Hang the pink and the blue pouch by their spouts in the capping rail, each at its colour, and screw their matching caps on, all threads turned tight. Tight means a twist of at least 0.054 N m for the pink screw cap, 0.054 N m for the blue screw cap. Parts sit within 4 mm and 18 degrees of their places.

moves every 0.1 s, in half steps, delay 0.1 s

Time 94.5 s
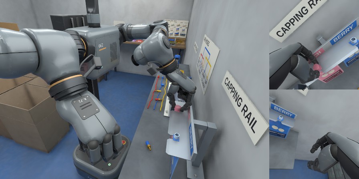C531 R485566298500600500574500433013t517526623i525567625m506544575r487540567e385535343 L542575349500600500405500530005t515470623i525440625m506456564r486458556e533526448

hold
hold
Rt500498500i500502500 L502498501t502491498i499509497m500499500
Lt501498500i500502500m500499500
Lt500501500i500499500m500501500
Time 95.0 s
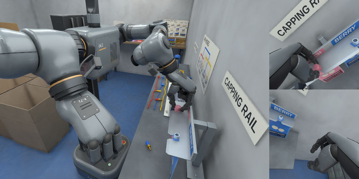C531 R485566298500600500574500433014t517525623i525567625m506544575r487540567e385535343 L542574349500600500404500527006t515470623i525440625m506456564r486458556e533526447

Lt500501500i500499500m500501500
Lt500501500i500498500
L502498501t500502500i500497500
L502496501i500496500
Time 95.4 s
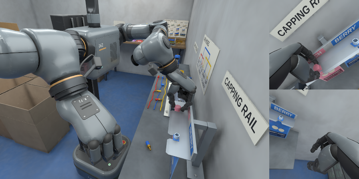C531 R485566298500600500574500433016t517524624i525568625m506544575r487540567e385535343 L542574349500600500404500527008t515473623i525439625m506456564r486458556e533526447

R501500502 L502490501t500502499
R509502519500496500500 L502484501t500500499i500495500
R516506538500490500500 L501480502t500499500
R528510567500486500500 L500476515500502500500e506478514
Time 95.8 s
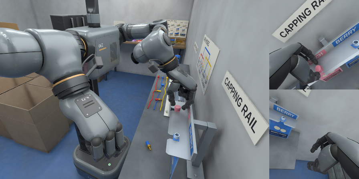C531 R486566301500600500576500435016t517524624i525568625m506544575r487540567e385535344 L542572349500600500404500527011t515474623i525437624m506456564r486458556e533525448

R537514592500482500500 L499472533500504500500i500498500m500500501r500500501e519476533
R541516606500482500500e509498492 L502472563500508500500t501500500m500500505r500501505
R543516613500482500500e517494486 L510472591500510500500m500499507r500502506
R545516614500482500500 L518476608501512502500t502501501i500500501m500499507r500502507
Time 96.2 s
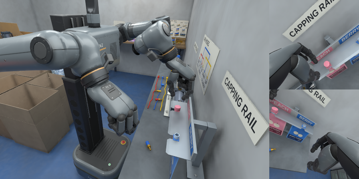C531 R494570320500600500583500445016t517524624i525568625m506544575r487540567e386534343 L543566359501600500405501531012t515473623i525434624m506457567r487459559e537521455

R547518614502482501500 L520480615501512502500m500500506r500501505
R546518612502484499500 L522484615502510501500r500500504
R544518611501484498500 L522484615502510501500m500500503e524494624
R544518611500484500500 L520488615501510502500e511494624
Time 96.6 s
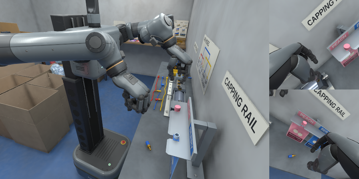C531 R505574348500600499590500457016t517524624i525568625m506544575r487540567e396525336 L548561386501600499408501540013t517474624i525434625m506456574r487460566e548519486

R545518614500484500500 L522488615501510502500r500500501e500496627
R546518612501484498500 L524490616502510501500
R545520614502482499500e619424492 L526488616502512501500
R543520613502484501500e632424506 L524490616501512502500i500499500
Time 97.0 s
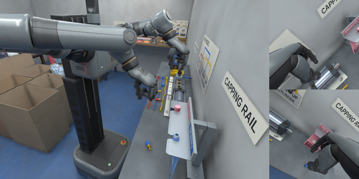C531 R515579372500600500595500469016t517524624i525568625m506544575r487540567e419509331 L554559411501600499412501547013t517474624i525434625m506456575r487460567e546519514

R544518611500484500500e639430523 L523492613501510502500
R545520614501484498500e641442538 L521492604502508501500
R544522611501484498500e636456549 L519492589502508501500
R544522611501484498500e630470560 L516494574500506500500
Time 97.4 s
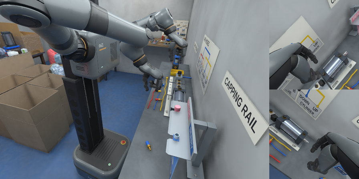C531 R524582393500600499598500479016t517524624i525568625m506544575r487540567e443498335 L558557431500600500415500553013t517474624i525433625m506456575r487460567e537519534

R543522609501486498500e620484565 L515494563500504500500e447506557
R538520597502488499500e599496561 L512496552502504501500e467526542
R534518581502488501500e578502555 L512498545502504501500e473532534
R532516576500488500500 L511498547500504500500e465522533
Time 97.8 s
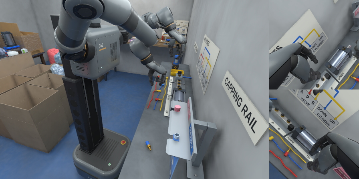C531 R532587416500600500599500489016t517524624i525568625m506544575r487540567e469494349 L561556444500600500417500556013t517474624i525433625m506456575r487460567e526520547

R534518588501486498500 L514494565499506502500e422474545
R541524602501486498500 L517494589499508502500e372422543
R542526611501484498500 L521492604500510500500e348402526
R542526611501484498500 L522490609500510500500e365420506
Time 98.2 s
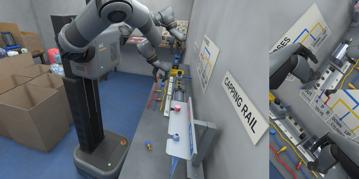C531 R541592436499600499600501499016t517524624i525568625m506544575r487540567e485497363 L565555460500600500420500560013t517474624i525433625m506456575r487460567e509515556

R543530609501484498500 L524488601498508499500
R545534607502484499500 L522492588500508500500
R546540605502482499500 L517496563500506500500
R544542603501482498500 L511498541500504500500
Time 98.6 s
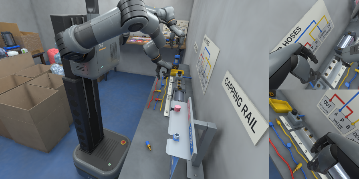C531 R550599460499600500599501511016t517524624i525568625m506544575r487540567e498505381 L569553481500600500424500565013t517474624i525433625m506456575r487460567e485503557

R536546588501484498500 L504500520
R529548571501486498500 L500500506502502501500
R520542544
R511534518501496498500 L499498498
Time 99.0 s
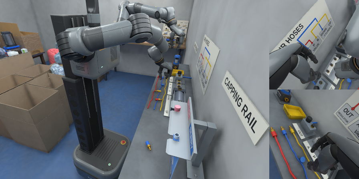C531 R557609478499600500597501522016t517524624i525568625m506544575r487540567e505518397 L570553485500600500426500567013t517474624i525433625m506456575r487460567e483503557

R505518504
hold
hold
hold
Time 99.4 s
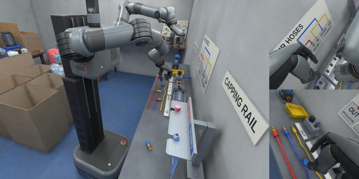C531 R558612479500600500597500523016t517524624i525568625m506544575r487540567e505522400 L570553484500600500426500567013t517474624i525433625m506456575r487460567e483503558

hold
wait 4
R497510497
R495522494
R493532496
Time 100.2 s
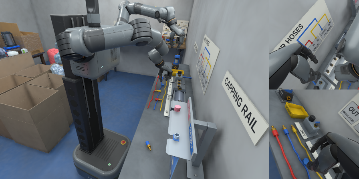C531 R558614479500600500597500523016t517524624i525568625m506544575r487540567e505522400 L570553485500600500426500567013t517474624i525433625m506456575r487460567e483503558

R495536496
R498532499
R498524499
R498516499
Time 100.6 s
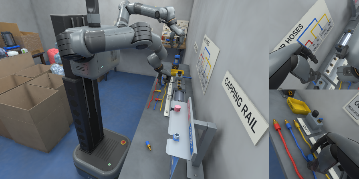C531 R557621478500600500597500523016t517524624i525568625m506544575r487540567e506526401 L570553485500600500426500567013t517474624i525433625m506456575r487460567e483503558

R501510498
hold
hold
hold
R500500500t500503500i500497500
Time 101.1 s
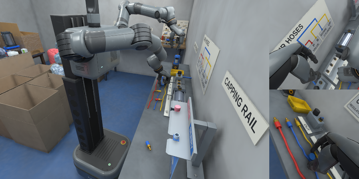C531 R557622478500600500597500523016t517524623i525568625m506544575r487540567e506527402 L570553485500600500426500567013t517474624i525433625m506456575r487460567e483503558

Rt500505500i500495500
R500498500t500505500
Rt500504500i500494500
Rt500504500i500495500
Rt500499500i500499500
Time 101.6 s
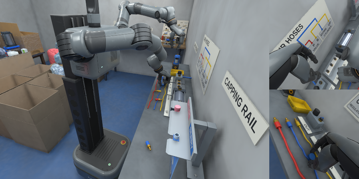C531 R557622478500600500597500523008t517529624i525563625m506544575r487540567e506527402 L570553485500600500426500567013t517474624i525433625m506456575r487460567e483503558

Rt501504499i500496498m500500499r500500499
Rt501509498i499492497m500500497r500500497
R501498498t501512497i499489496
R501486498m500500497r500500497
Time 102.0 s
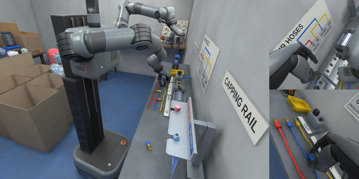C531 R557622478500600500597500523007t517529623i525561625m506544574r487540566e506527402 L570553485500600500426500567013t517474624i525433625m506456575r487460567e483503558

R499468496500502500500t502511497i499489497m500500497r500500497
R497444482500504500500t503511497m500500497r500500497
R495426469502508501500m500500497r500500497
R491416447502512501500i499489496m500500497r500500497
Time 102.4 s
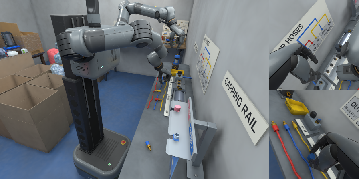C531 R557615477500600500598500522005t515531623i525561625m506544570r487540562e506522399 L570553485500600500426500567013t517474624i525433625m506456575r487460567e483503558

R487414423499514502500
R486422408499514502500t504510497m500500497r500501498
R484432401499514502500
R483442397499516502500
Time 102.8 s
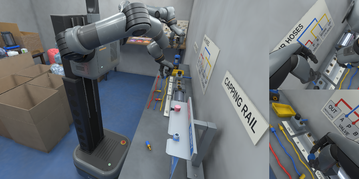C531 R554598462500600501599500512005t515531623i525561625m506544566r487541559e500509384 L570553485500600500426500567013t517474624i525433625m506456575r487460567e483503558

R482448392499516502500t503511497m500501498r500501499e447456419
R483454389498514501500
R481456388498514501500
R481460384499516502500
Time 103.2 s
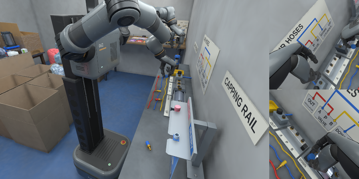C531 R551586439500600501600500501006t516530623i525561625m506545564r487542557e489499367 L570553485500600500426500567013t517474624i525433625m506456575r487460567e483503558

R481464384499516502500
R482468384499514502500
R482470384499514502500e414496437
R481472384499516502500
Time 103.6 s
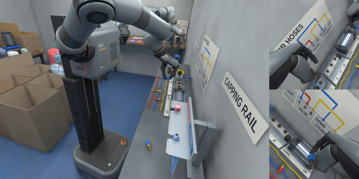C531 R546577411500600501599500489006t516530623i525561625m506545564r487542557e467497346 L570553484500600500426500567013t517474624i525433625m506456575r487460567e483503558

R481470384498516501500
R481474384498516501500
R481478382499514502500
R481478382500514500500
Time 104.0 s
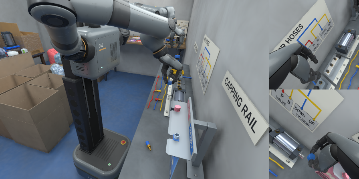C531 R542571389500600500598500479006t516530623i525561625m506545564r487542557e453499338 L570553485500600500426500567013t517474624i525433625m506456575r487460567e483504558

R481478382500516500500e421520477
R479480381499516502500
R481482384499516502500
R481486382498516501500
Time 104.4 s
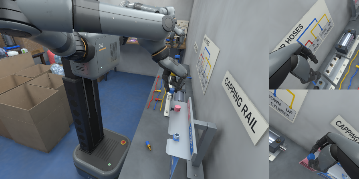C531 R538567364500600501595500468006t516530623i525561625m506545564r487542557e435504332 L570553484500600500426500567013t517474624i525433625m506456575r487460567e483503558

R481488382498516499500
R481490382500516500500
R480494385499516502500
R481502396499516502500 L500500500
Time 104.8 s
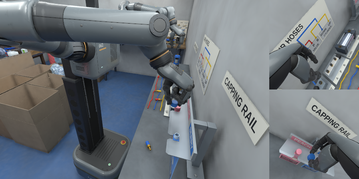C531 R534564338500600501590500457006t516530623i525561625m506545564r487542557e424510330 L570553484500600500426500567013t517474624i525433625m506456575r487460567e483503558

R485508410498516499500
R491514439498510499500
R496520465500506500500
R498514487
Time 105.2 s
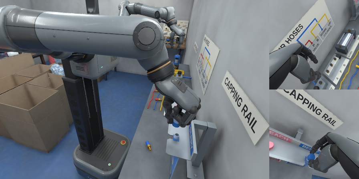C531 R530565319499600501585501448006t516530623i525561625m506545564r487542557e420513330 L570553484500600500426500567013t517474624i525433625m506456575r487460567e483503558

hold
hold
hold
Rt504511497r500501499
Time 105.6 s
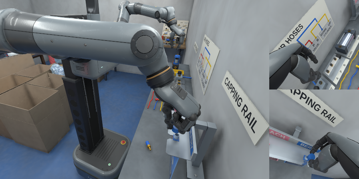C531 R530567317500600501585501447006t516530623i525561625m506545564r487542557e420513329 L570553484500600500426500567013t517474624i525433625m506456575r487460567e483503558

hold
R502502499
R504504499498500499500
R506508500e506492502
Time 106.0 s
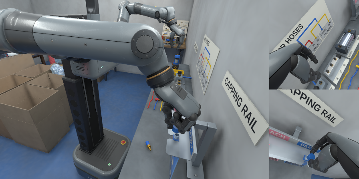C531 R530567317500600501585501447006t517530623i525561625m506545564r486543556e421513329 L570553484500600500426500567013t517474624i525433625m506456575r487460567e483503558

R506508500498498499500
R505506497
R503510497
R502510499
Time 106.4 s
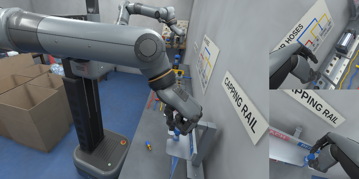C531 R531569317500600500585500448006t517530623i525561625m506545564r486543556e422512329 L570553484500600500426500567013t517474624i525433625m506456575r487460567e483503558

R502510501499500498500
R500510500
R500510500500500500500
R500510500
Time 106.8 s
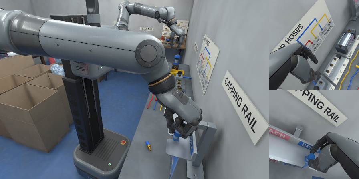C531 R532571316501600499585499448006t517530623i525561625m506545564r486543556e422512329 L570553484500600500426500567013t517474624i525433625m506456575r487460567e483503558

R500508500
R500508500
R500506500
R500504500
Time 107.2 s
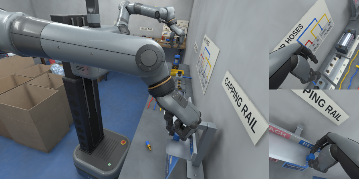C531 R532573316500600499585499448006t517530623i525561625m506545564r486543556e422513329 L570553484500600500426500567013t517474624i525433625m506456575r487460567e483503558

R500500500
hold
hold
hold
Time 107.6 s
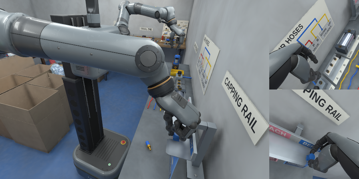C531 R532573316501600499585499448006t517530623i525560625m506545564r486543556e422513329 L570553484500600500426500567013t517474624i525433625m506456575r487460567e483503558

hold
hold
hold
R502500501500502500500t503514496i499488495
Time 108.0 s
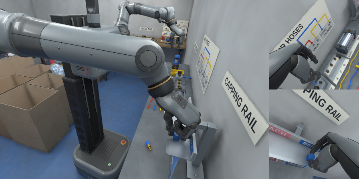C531 R532573316501600499585499448006t517530623i525560625m506545564r486543556e422513329 L570553484500600500426500567013t517474624i525433625m506456575r487460567e483503558

R500500500502514501500t503516496i499486495
R500500500502530501500t503516495
R499500502502550501500i499486495
R499500502500568500500
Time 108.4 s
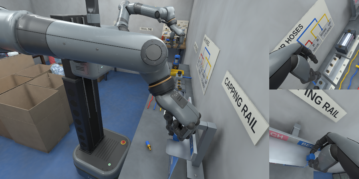C531 R532573317500600500576500435006t516531623i525561625m506545564r486543556e424512329 L570553484500600500426500567013t517474624i525433625m506456575r487460567e483503558

R499498502498580499500
R498498501498588501500
R498498501499594502500
R499500502500598500500
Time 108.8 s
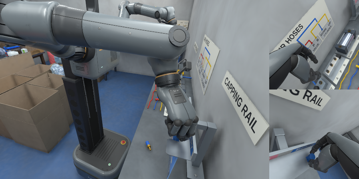C531 R531573317500600501525501403005t516531623i525561625m506545564r486543556e435508330 L570553484500600500426500567013t517474624i525433625m506456575r487460567e483503558

R499500504498598499500
R499498504498594501500
R499498502499578502500
R499500502500558500500
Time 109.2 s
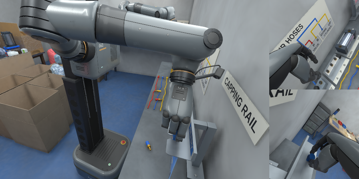C531 R531573318500600500457500410005t515531623i525561625m506545564r486543556e453507333 L570553484500600500426500567013t517474624i525433625m506456575r487460567e483503558

R499500502500532500500
R498498501500512500500t506515496i499485494
hold
R500498500
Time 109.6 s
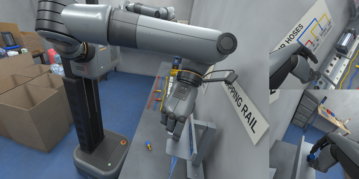C531 R531573318501600500438500421006t516531623i525561625m506545564r486543556e459508335 L570553484500600500426500567013t517474624i525433625m506456575r487460567e483503558

hold
R500500500
hold
Rt503512497i499489496
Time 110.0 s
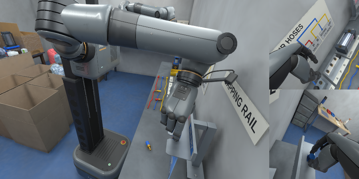C531 R531573318501600500439500421006t517530623i525560624m506545564r486543556e459508335 L570553484500600500426500567013t517474624i525433625m506456575r487460567e483503558

R500498500t501504499i500496499
Rt500499500i500501500
R500498500499500502500t500499500i500501500
R500496500499498502500t500498500i500502500
R500494500500488500500t500498500i500502500
R500492500500476500500t500496500i500504500
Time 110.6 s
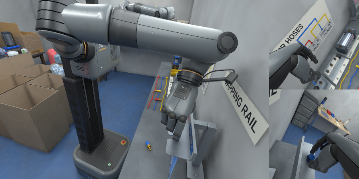C531 R531573318500600500440500420010t516528623i525563625m506545564r486543556e460508335 L570553484500600500426500567013t517474624i525433625m506456575r487460567e483503558

R499488498500464500500t500497500m500499502r500499502
R499486498500450500500i500503500m500500506r500498506
R499488498502424501500i500502500m500500506r500497507
R499494498502402501500m500500506r500498506e410498481
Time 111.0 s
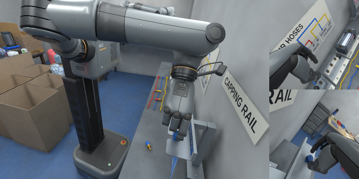C531 R531570317500600500469500405014t516525623i525567625m506544567r487541560e453506333 L570553484500600500426500567013t517474624i525433625m506456575r487460567e483503558

R499498496500390500500m500500505r500500505
R499500498501388498500m500499505r500500503
R501500498502390499500
R501502496502394501500r500500501
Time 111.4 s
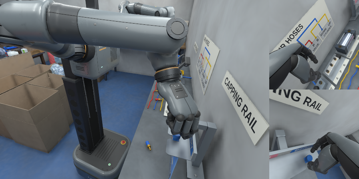C531 R531570317500600500548500412015t516525623i525568625m506544574r487540566e433509330 L570553484500600500426500567013t517474624i525433625m506456575r487460567e483503558

R503506497502406501500
R503512497502422499500
R502516499502448499500
R501518498501472498500
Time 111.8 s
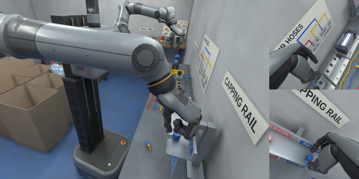C531 R531572316499600500592500462014t516525623i525567625m506544575r487540567e421515329 L570553484500600500426500567013t517474624i525433625m506456575r487460567e483503558

R500512500501488498500
R500506500
Ri500502500
hold
